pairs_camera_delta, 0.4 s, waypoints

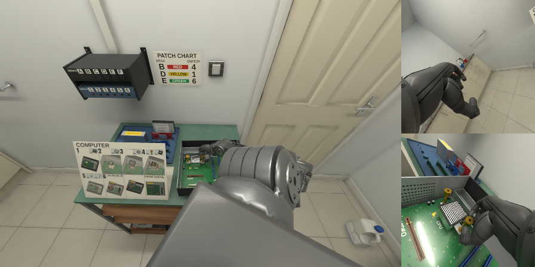R 11 139 848, -21 76 62, -49 -63 60, 14, tips 14 21 91, 14 58 92, 6 36 62, -8 34 56, -18 33 50. L -565 349 210, -40 53 74, 71 69 -12, 28, tips 13 -11 91, 13 -67 92, 5 -36 62, -8 -34 55, -18 -33 50. Base. Head -60 46. Camera 772, 0 -70 -72

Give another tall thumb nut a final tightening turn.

R: position x=+2 y=-2 z=+1 rotation rx=-0.1 ry=-16.4 rz=-17.3 grip=+1 thumb thumb_x=+0 thumb_y=+0 thumb_z=+0 index index_x=+0 index_y=+0 index_z=+0 middle middle_x=+0 middle_y=+0 middle_z=+0 little little_x=+0 little_y=+0 little_z=+0 | L: position x=-1 y=+0 z=+1 rotation rx=-0.1 ry=+0.1 rz=-0.1 grip=+1 thumb thumb_x=-1 thumb_y=+1 thumb_z=+0 index index_x=+0 index_y=+0 index_z=+0 middle middle_x=+0 middle_y=+0 middle_z=+0 little little_x=+0 little_y=+0 little_z=+0 | base forward=+0 left=+0 turn_left=+0.0 | head pan=+0.1 tilt=+0.0
